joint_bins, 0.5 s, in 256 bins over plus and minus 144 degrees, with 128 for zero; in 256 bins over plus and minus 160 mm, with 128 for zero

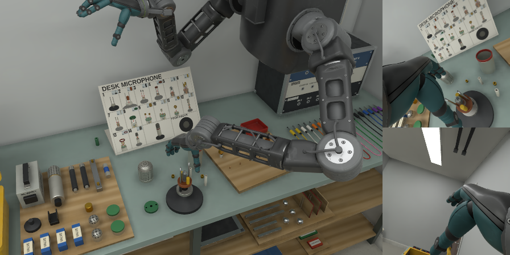R joints 36 15 -29 128 -6 -67 44, 583 -62 629, 76 30 -57, 61 -7 79, 96, tips 15 -12 123, 21 106 124, 4 106 125, -13 107 122. L joints 36 56 -68 117 67 -46 -21, 392 118 206, 0 -1 -100, -29 96 -1, 96, tips 15 12 123, 21 -105 124, 4 -106 125, -13 -107 122. Torso joints 603. Base. Camera 734 885 1009, -33 -71 -62, -91 41 2

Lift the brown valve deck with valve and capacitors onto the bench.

128 128 128 128 128 128 128 255 128 128 128 128 128 128 128 128 128 128 128 128 126 126 127 124 127 130 126 190 128 116 129 128 139 129 128 143 128 128 142 128 128 128 128 128
